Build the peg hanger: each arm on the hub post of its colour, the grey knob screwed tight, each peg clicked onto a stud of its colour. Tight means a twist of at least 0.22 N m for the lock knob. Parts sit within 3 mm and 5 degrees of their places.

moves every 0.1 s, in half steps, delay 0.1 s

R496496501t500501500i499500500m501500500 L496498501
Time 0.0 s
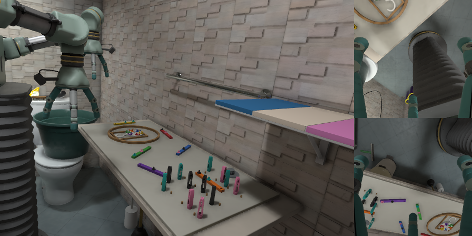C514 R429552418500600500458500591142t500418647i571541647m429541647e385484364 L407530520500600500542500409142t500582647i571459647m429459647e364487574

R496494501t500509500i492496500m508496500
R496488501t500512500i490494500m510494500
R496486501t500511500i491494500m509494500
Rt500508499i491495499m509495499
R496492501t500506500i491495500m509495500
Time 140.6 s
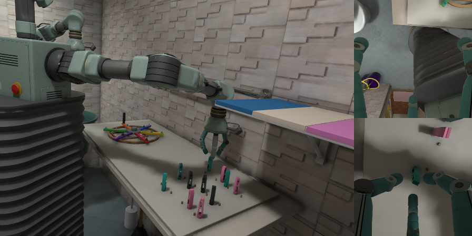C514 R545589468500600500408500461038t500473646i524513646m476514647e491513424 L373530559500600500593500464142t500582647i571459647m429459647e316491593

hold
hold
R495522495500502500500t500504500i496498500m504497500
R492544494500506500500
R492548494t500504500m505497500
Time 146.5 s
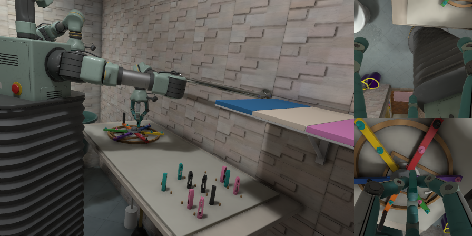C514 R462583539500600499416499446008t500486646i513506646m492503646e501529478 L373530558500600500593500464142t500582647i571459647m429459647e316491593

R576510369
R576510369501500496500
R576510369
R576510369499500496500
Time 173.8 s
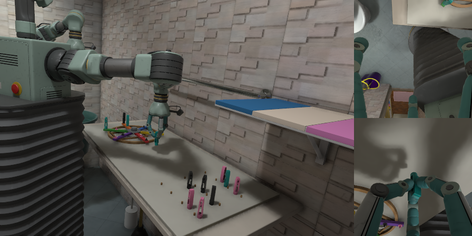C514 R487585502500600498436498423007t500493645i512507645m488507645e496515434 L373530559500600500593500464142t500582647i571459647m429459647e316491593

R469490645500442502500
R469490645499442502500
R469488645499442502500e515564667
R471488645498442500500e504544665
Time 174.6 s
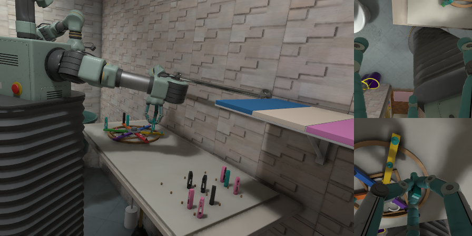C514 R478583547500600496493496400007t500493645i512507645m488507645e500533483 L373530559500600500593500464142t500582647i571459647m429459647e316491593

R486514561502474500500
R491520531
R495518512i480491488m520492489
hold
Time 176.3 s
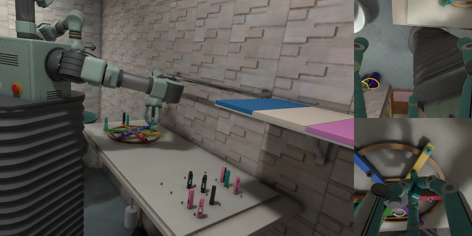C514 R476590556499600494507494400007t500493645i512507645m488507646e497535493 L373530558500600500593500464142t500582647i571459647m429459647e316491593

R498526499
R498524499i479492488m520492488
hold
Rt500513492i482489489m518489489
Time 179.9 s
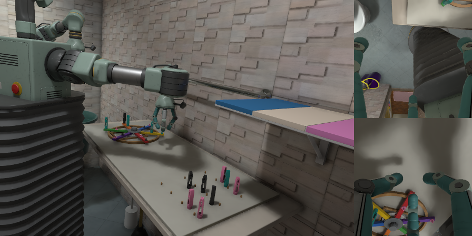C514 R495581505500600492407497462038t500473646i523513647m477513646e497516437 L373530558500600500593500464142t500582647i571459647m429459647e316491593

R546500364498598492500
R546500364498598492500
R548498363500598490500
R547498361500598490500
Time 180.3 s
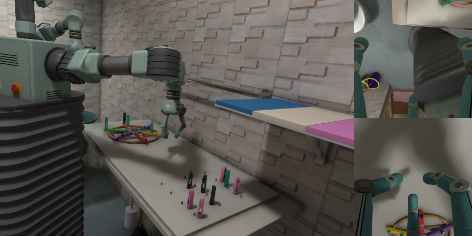C514 R503581483500600491401501515038t500473646i523513647m477513646e487504420 L373530558500600500593500464142t500582647i571459647m429459647e316491593

R547500361500598490500e436470423
R547500361498596490500e440484430
R547500361498596490500e442490436
R545500362498596490500
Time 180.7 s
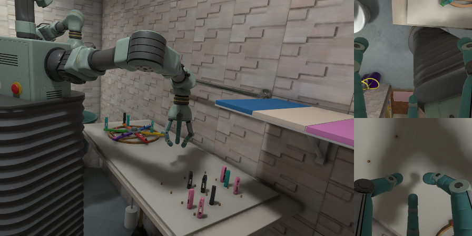C514 R511581462501600491423506564038t500473646i523513647m477513646e477500407 L373530558500600500593500464142t500582647i571459647m429459647e316491593

R546500364500594490500
R543500371500590490500
R536510391500578492500
R527520414498560492500
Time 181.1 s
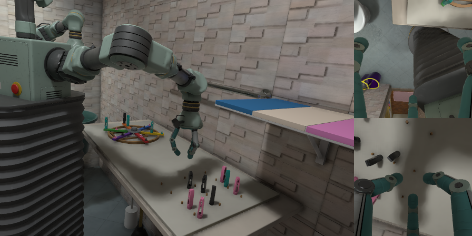C514 R519582440501600490465509593038t500473646i523513647m477513646e469499400 L373530558500600500593500464142t500582647i571459647m429459647e316491593

R516532447499538496500
R508538471
R502530489500508498500e506524499
hold
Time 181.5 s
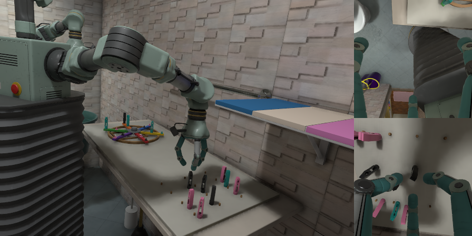C514 R522586432501599490486510599038t500473646i523513647m477513646e468501399 L373530558500600500593500464142t500582647i571459647m429459647e316491593

hold
hold
hold
hold
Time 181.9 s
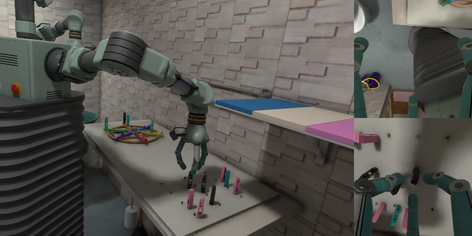C514 R522589431501599490487510599038t500473646i523513647m477513646e468503398 L373530559500600500593500464142t500582647i571459647m429459647e316491593

R498524500500490500500t500505500i496497500m504498500
R498548500500480500500
R498552500t500505500i496497500m504498500
R498536499500488500500t500505500i495498500m504498500
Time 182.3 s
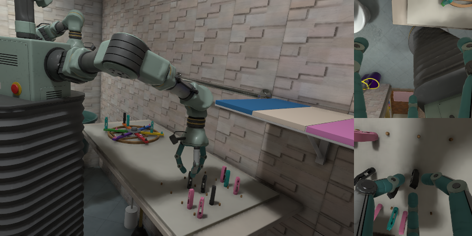C514 R522593431502599490482511598030t500477646i520511647m480512646e469504399 L373530559500600500593500464142t500582647i571459647m429459647e316491593

R498516499t500505500i495498500m504498500
Rt500505500i495498500m504498500
Rt500505500i495497500m504497500
R498494499t500505500i495497500m504497500
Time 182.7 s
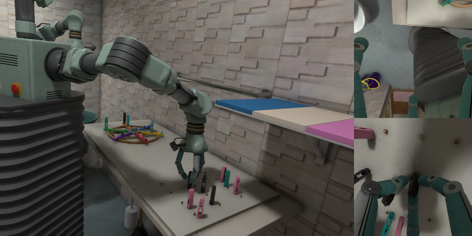C514 R522597431502599490478511597020t500483647i515509647m484510647e470506399 L373530558500600500593500464142t500582647i571459647m429459647e316491593

R498476500t500505500i495497500m504497500
R498458500t500505500i497498500m505498500
R497446503t500501500i497498499m502499499
R492446510500498500500t500507496i488493493m511494494
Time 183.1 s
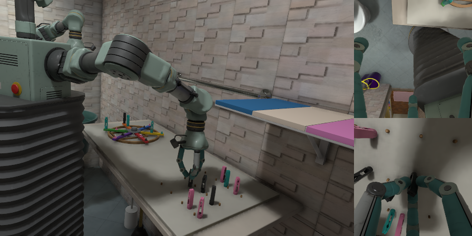C514 R522592432502599490479511597013t500487647i513507648m486508648e469504399 L373530558500600500593500464142t500582647i571459647m429459647e316491593

R483458533500492500500t500514491i479488486m519489487
R471470560502488501500t500518489i475486482m524487483e511492512
R459478594502482501500e524500521
R450480617503480503500e534508529
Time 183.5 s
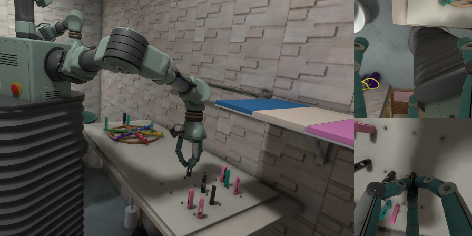C514 R519587437502599490475510596009t500489645i511506646m487506646e469501400 L373530558500600500593500464142t500582647i571459647m429459647e316491593

R443480633503476503500i476488483m524488484
R442480637503476503500
R439482640502476501500
R440482639502476501500
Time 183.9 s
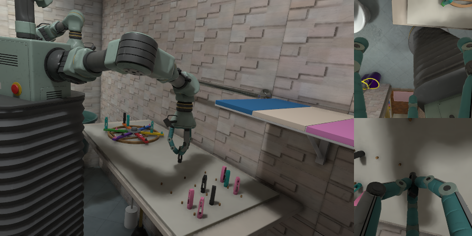C514 R510584461502600492461508592009t500489645i511506646m487506646e477503407 L373530559500600500593500464142t500582647i571459647m429459647e316491593

R439482640502474501500
R440480639503474503500
R439482640503474503500
R439482640505476503500
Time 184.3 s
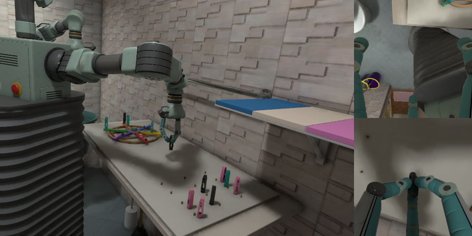C514 R502582481502600493450507586009t500489645i511506646m487506646e485506416 L373530559500600500593500464142t500582647i571459647m429459647e316491593

R439482640505476503500
R438480638504476501500
R440480639502474501500
R440480639502474501500e544570652
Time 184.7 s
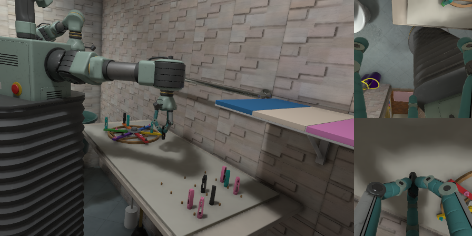C514 R493580503501600495439505579009t500489645i511506646m487506646e495515433 L373530559500600500593500464142t500582647i571459647m429459647e316491593

R440480639502474501500e533558657
R439480640504476501500e520546662
R439480640504476501500
R439480640504474501500
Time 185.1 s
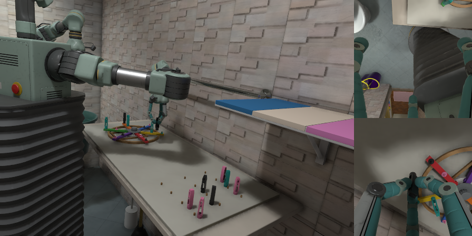C514 R484577526501600496428503570009t500489645i511506646m487506646e501525457 L373530559500600500593500464142t500582647i571459647m429459647e316491593

R439480640504474501500
R439480640504474501500t500515491i476489483m525489483
R439480640504476501500
R440482637504476499500
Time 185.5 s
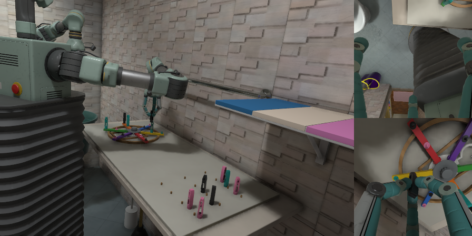C514 R474574548500600498419501559009t500489645i511506646m487506646e500529482 L373530559500600500593500464142t500582647i571459647m429459647e316491593

R443488631502476500500
R448502617502478500500
R460532590502484500500
R473562560504488499500
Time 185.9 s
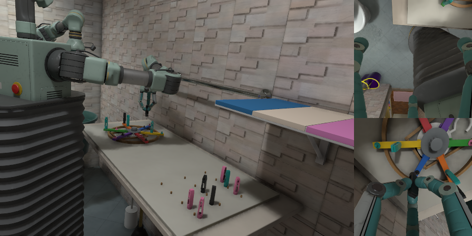C514 R465574571500600499412501547009t500489645i511506646m487507646e492528508 L373530559500600500593500464142t500582647i571459647m429459647e316491593

R485574530
R493566512
R496542501
R498520499500500500500
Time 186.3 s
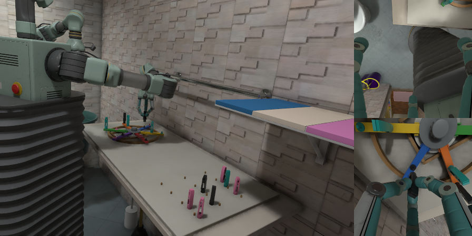C514 R463585575501600500410501544009t500489645i511506646m487506646e490535510 L373530559500600500593500464142t500582647i571459647m429459647e316491593

hold
hold
hold
hold
R499502494500486502500
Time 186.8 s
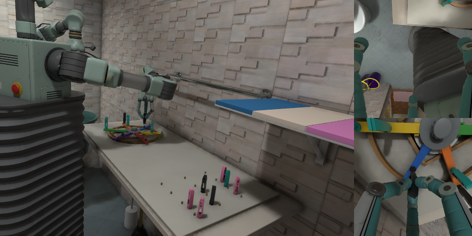C514 R463586575501600500410501544009t500489645i511506646m487506646e490536510 L373530559500600500593500464142t500582647i571459647m429459647e316491593

R500506492501472504500
R500508490501472504500
R499508494i475490483m526490483
R497510497
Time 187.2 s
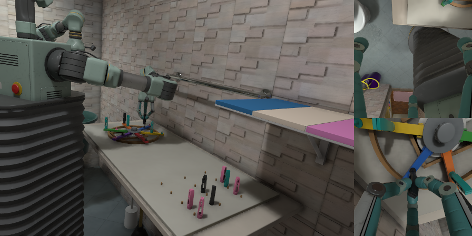C514 R464588574499600500406499534009t500489645i511506646m487507646e491536509 L373530559500600500593500464142t500582647i571459647m429459647e316491593

R498512499
R498514499
R498516499
R498524499
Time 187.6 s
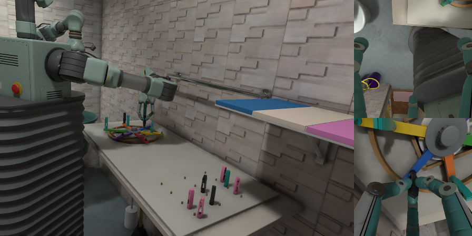C514 R464590574499600500405499532009t500490645i510506646m487507646e490537509 L373530559500600500593500464142t500582647i571459647m429459647e316491593

R498532499
R500532498t500514492
hold
Rt500515491i477486484m523487485
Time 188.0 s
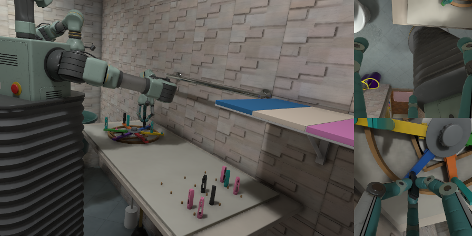C514 R464592574499600501405498532009t500490645i510506646m487507646e490539509 L373530558500600500593500464142t500582647i571459647m429459647e316491593

hold
hold
R499518496t500508496i488493493m513494494
Rt500501500i499500500m500501500
R499516496t500499500i501501500m499501500
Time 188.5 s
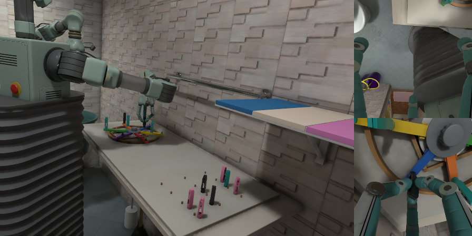C514 R464592574499600501405498532009t500489645i511506645m487506645e490539509 L373530558500600500593500464142t500582647i571459647m429459647e316491593

R499510496t500498500i502502500m498502500
R498484499t500496500i503503500m498502500
R497458497t500490500i507505500m494505500
R499430488502498500500t500487501i511507500m491507500
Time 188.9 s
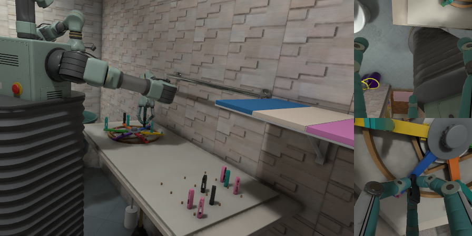C514 R464593574498600500405499532016t500486645i514508646m484508646e490538509 L373530559500600500593500464142t500582647i571459647m429459647e316491593

R504416472502496500500i509505501m494505501
R517426441500494500500t500494502i505503501
R528448409500490500500t500497501
R538476382500488498500
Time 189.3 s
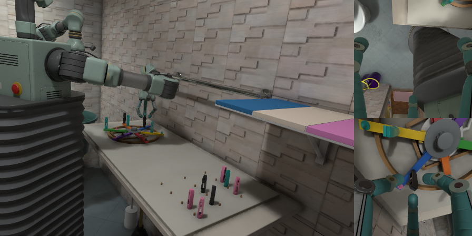C514 R465582569499600501405499530037t500474646i523513647m477514647e494532502 L373530559500600500593500464142t500582647i571459647m429459647e316491593

R542490367500486500500
R545500358500484500500
R546502356498484500500
R546502356498484499500
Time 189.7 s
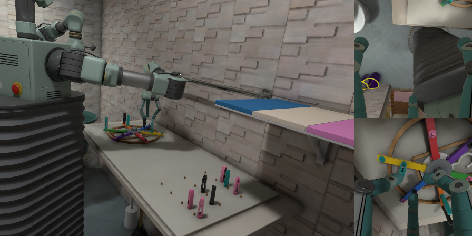C514 R472580551499600501403499524038t500473647i523513647m477514647e499530487 L373530558500600500593500464142t500582647i571459647m429459647e316491593

R546502356498484499500
R546502356500484500500
R546504356500484500500
R546502356500486500500
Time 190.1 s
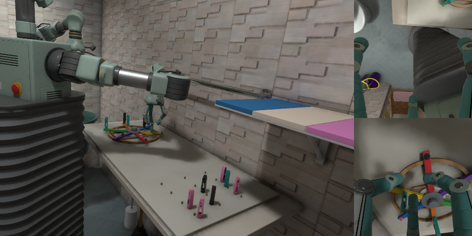C514 R480581526499600501401499514038t500473647i523514647m477514647e501524455 L373530559500600500593500464142t500582647i571459647m429459647e316491593

R544502356500486500500
R544502356500484500500
R544502356498484500500
R546502356498484499500
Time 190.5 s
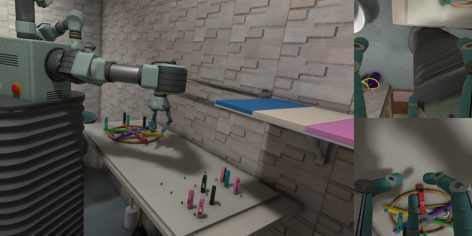C514 R487582506499600501400499507038t500473647i523514647m477514647e496517436 L373530558500600500593500464142t500582647i571459647m429459647e316491593

R546502356500484498500
R546502356500484498500e418442388
R546502356500484500500e416452399
R546502356500486500500
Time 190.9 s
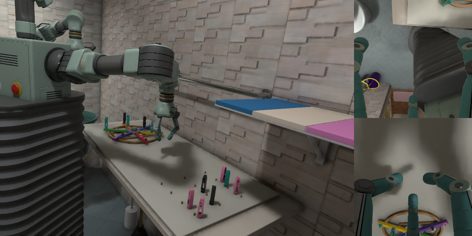C514 R496583480499600500400499496038t500473647i523513647m477514647e481504411 L373530558500600500593500464142t500582647i571459647m429459647e316491593

R546504356500486500500
R546504356500484498500
R546502356500484498500
R546502356500484498500e440482457
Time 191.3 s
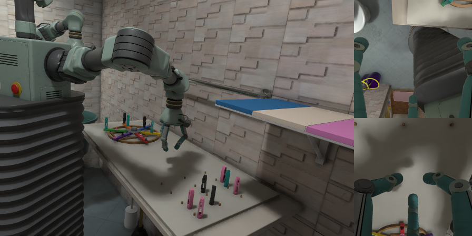C514 R503584460499600501401499489038t500473647i523514647m477514647e471500402 L373530558500600500593500464142t500582647i571459647m429459647e316491593

R546502356500484498500e446490461
R546502356500484500500e456494469
R546502354500484500500e465502475
R546502354500484498500
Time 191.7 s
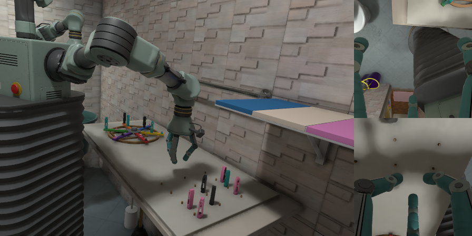C514 R511585434499600501402499480038t500473647i523514647m477514647e460497394 L373530558500600500593500464142t500582647i571459647m429459647e316491593

R545502358500484498500
R539504370500484498500
R535506387498486499500
R524516420
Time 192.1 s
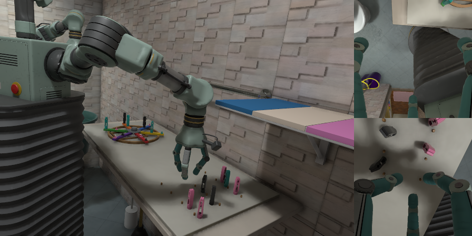C514 R518585415500600501404500473038t500473647i523514647m477514647e458498392 L373530558500600500593500464142t500582647i571459647m429459647e316491593

R515524451
R505522478
R500512492500498500500
hold
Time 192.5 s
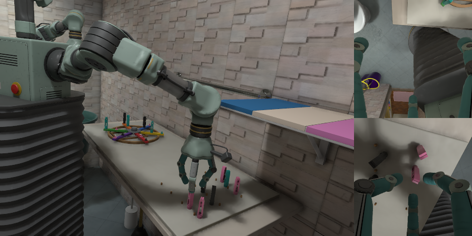C514 R522589404500600500405500469038t500473647i523514647m477514647e459500392 L373530558500600500593500464142t500582647i571459647m429459647e316491593

hold
hold
hold
R495522497t500505500i496497500m505497500
R493542496e505532497
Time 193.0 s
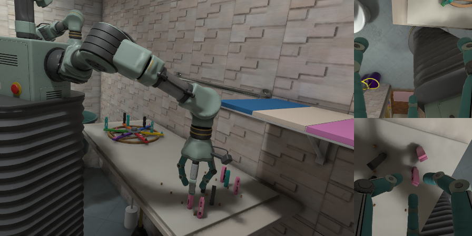C514 R522590404500600500405500468038t500473647i523514647m477514647e459501392 L373530559500600500593500464142t500582647i571459647m429459647e316491593

R493546496t500505500i495497500
R495532497t500505500i495498500m505497500
Rt500505500i495498500m505497500
Rt500505500i495497500m505497500
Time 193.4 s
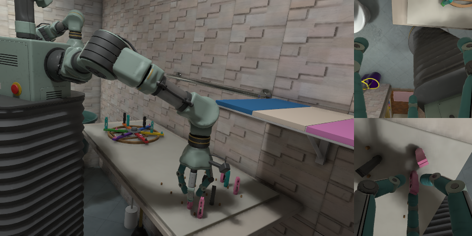C514 R521596404500600500405500468026t500479647i518510647m482511647e459505391 L373530558500600500593500464142t500582647i571459647m429459647e316491593

Rt500505500i495497500m505497500
R498494500t500505500i495497500m505497500
R498478500t500505500i495497500m505497500
R497460505t500505500i499500499m501500499
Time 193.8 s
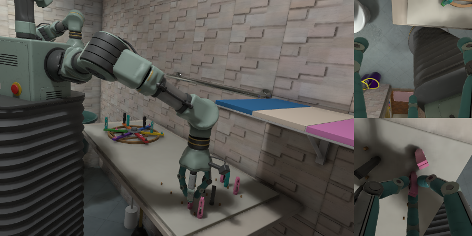C514 R521597404500600500405500468015t500485647i514508647m487507647e459506391 L373530559500600500593500464142t500582647i571459647m429459647e316491593

R491452523500494500500t500503499i494497497m506497497
R483454549500490500500t500509495i484492491m516491491
R475468584500482500500t500515490i476486484m524486484e502472508
R467480613500476500500t500518489i474486482m526486482e511480512
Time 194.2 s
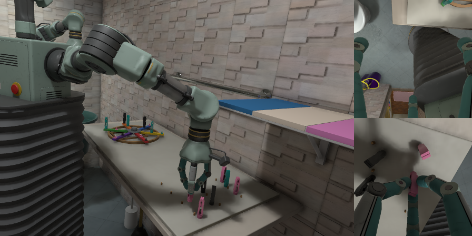C514 R520590408500600500406500465010t500488646i513506647m488506647e458500392 L373530558500600500593500464142t500582647i571459647m429459647e316491593

R461488630500472500500t500517490e521484518
R459492639500470500500e530490524
R455492640500470500500e537494528
R454492643500468500500t500516491e545498535
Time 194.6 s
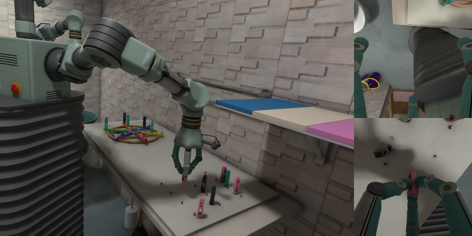C514 R515588426500600500412500453009t500489645i512506647m488506647e461498394 L373530559500600500593500464142t500582647i571459647m429459647e316491593

R449490641500468500500e553504541
R449492640500468500500e558508546
R444492639500470500500e564516553
R442492637500470500500
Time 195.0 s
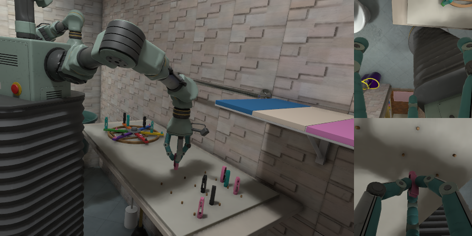C514 R508587449500600499421499439009t500489645i512506647m488506647e468498400 L373530559500600500593500464142t500582647i571459647m429459647e316491593

R440492637500470500500i474489483m526488482
R438492636500468500500
R433492633500468500500
R430492632500468502500
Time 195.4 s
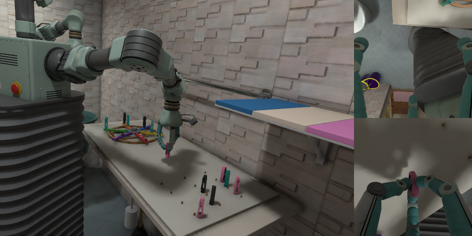C514 R498587473500600498434499425009t500490645i512506647m488506647e482502413 L373530559500600500593500464142t500582647i571459647m429459647e316491593

R428490630500468502500
R424490629500468502500
R421490626500468500500
R416492625500468500500
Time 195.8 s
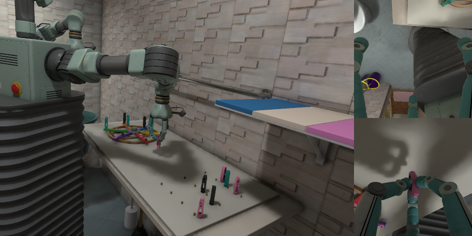C514 R488586492500600498447498415009t500490645i512506647m488506647e491509425 L373530559500600500593500464142t500582647i571459647m429459647e316491593

R414492621500468500500
R409492620500468500500
R404490617500470500500e526580673
R402490614500470500500e513570676
